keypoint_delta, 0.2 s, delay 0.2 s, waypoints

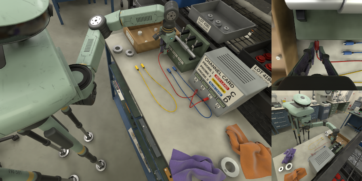R 214 598 695, 10 99 5, 41 0 -91, 13. Base. Camera 651, 5 84 55, 100 -6 0

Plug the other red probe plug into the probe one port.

R513500506507500488497500512 B499500500
